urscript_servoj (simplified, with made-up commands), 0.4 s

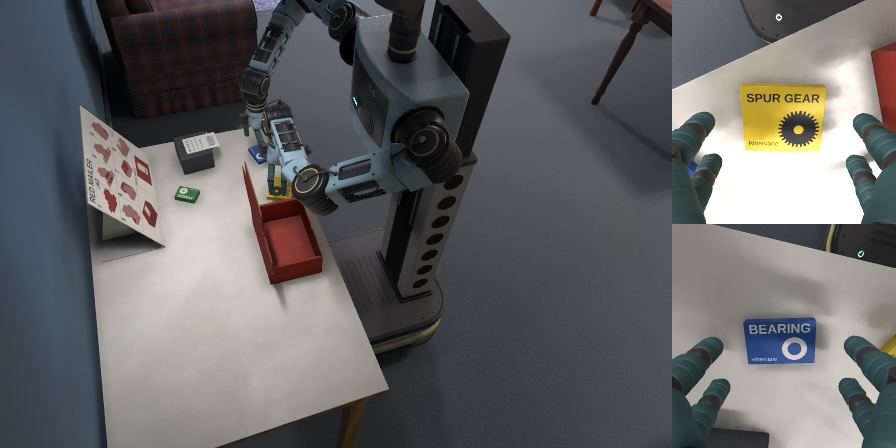R joints 38 84 -75 125 62 -64 -56, 312 -331 703, 0 0 -100, -22 98 0, 89, tips 19 -53 131, 19 53 131, -19 53 131, -19 -53 131. L joints 54 -16 -95 74 55 -86 -20, 290 -169 702, 1 0 -100, 39 92 0, 102, tips 18 59 131, 19 -59 131, -19 -59 131, -19 59 131. Torso joints 623. Base. Camera 539 873 1839, -24 -57 -79, -94 33 5
right: servoj([0.6595, 1.4656, -1.3106, 2.1811, 1.0875, -1.1103, -0.9735])
right: rq_move(52)
right: set_thumb([0.019, -0.053, 0.131])
right: set_index([0.019, 0.053, 0.131])
right: set_middle([-0.019, 0.053, 0.131])
right: set_ring([-0.019, -0.053, 0.131])
left: servoj([0.9497, -0.2731, -1.6565, 1.2929, 0.9643, -1.4996, -0.3541])
left: rq_move(21)
left: set_thumb([0.018, 0.059, 0.131])
left: set_index([0.019, -0.059, 0.131])
left: set_middle([-0.019, -0.059, 0.131])
left: set_ring([-0.019, 0.059, 0.131])
set_torso([0.623])
set_base([0.000, 0.000, 0.0000])

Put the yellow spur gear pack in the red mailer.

right: servoj([0.6316, 1.4184, -1.3355, 2.1142, 1.0491, -1.0685, -0.9939])
right: rq_move(43)
right: set_thumb([0.019, -0.055, 0.131])
right: set_index([0.019, 0.055, 0.131])
right: set_middle([-0.019, 0.055, 0.131])
right: set_ring([-0.019, -0.055, 0.131])
left: servoj([1.1326, -0.3005, -1.8245, 1.2930, 1.1848, -1.3579, -0.1150])
left: rq_move(36)
left: set_thumb([0.018, 0.058, 0.131])
left: set_index([0.019, -0.057, 0.131])
left: set_middle([-0.019, -0.057, 0.131])
left: set_ring([-0.019, 0.057, 0.131])
set_base([0.000, 0.000, 0.0001])
